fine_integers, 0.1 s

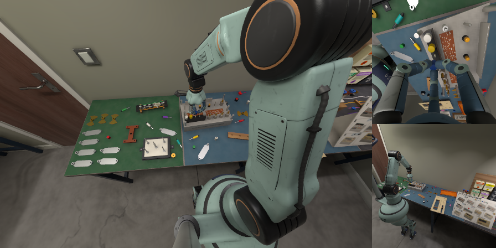R 427 117 162, -9 -6 -99, 73 -69 -3, 10, tips 0 -14 146, 10 6 145, -12 7 145. Base. Head -5 60. Camera 35 204 713, 50 -4 -87, -9 -100 0
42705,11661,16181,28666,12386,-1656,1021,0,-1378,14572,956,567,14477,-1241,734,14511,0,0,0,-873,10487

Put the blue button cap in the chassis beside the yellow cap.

42699,11611,15532,28666,12385,-1657,0,0,-86,13929,-430,-258,13576,203,-303,13610,-4,1,0,-903,10458
